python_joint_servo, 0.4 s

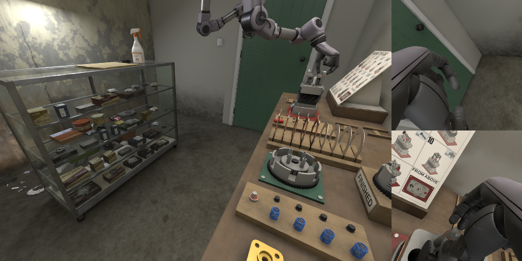R joints 0 2 84 -33 -68 68, 446 -370 1031, 0 0 -100, 50 -86 0, 24, tips 15 27 124, 22 66 125, 5 66 125, -11 40 64, -27 38 57. L joints -5 14 126 10 -83 8, 431 315 1196, 0 0 -100, -100 0 0, 13, tips 15 -27 109, 23 -66 110, 5 -43 74, -11 -40 66, -27 -37 59. Torso joints 772. Base. Camera -475 -995 1143, 30 84 -46, 94 -33 1
right.servo_j([0.006, 0.029, 1.467, -0.570, -1.179, 1.191])
right.gripper.move(0.024)
right.move_thumb(0.015, 0.027, 0.124)
right.move_index(0.022, 0.066, 0.125)
right.move_middle(0.005, 0.066, 0.125)
right.move_ring(-0.011, 0.040, 0.064)
right.move_little(-0.027, 0.038, 0.057)
left.servo_j([-0.094, 0.245, 2.200, 0.181, -1.450, 0.148])
left.gripper.move(0.013)
left.move_thumb(0.015, -0.027, 0.109)
left.move_index(0.023, -0.066, 0.110)
left.move_middle(0.005, -0.043, 0.074)
left.move_ring(-0.011, -0.040, 0.066)
left.move_little(-0.027, -0.037, 0.059)
torso.move(0.772)
base.move(0.000, 0.000, 0.000)

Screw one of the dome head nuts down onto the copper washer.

right.servo_j([0.006, 0.029, 1.478, -0.568, -1.188, 1.185])
right.move_thumb(0.015, 0.027, 0.125)
right.move_index(0.023, 0.066, 0.125)
right.move_ring(-0.011, 0.041, 0.066)
right.move_little(-0.027, 0.038, 0.059)
left.move_thumb(0.015, -0.027, 0.108)
left.move_ring(-0.012, -0.040, 0.065)
left.move_little(-0.027, -0.038, 0.059)
base.move(0.000, 0.000, -0.001)
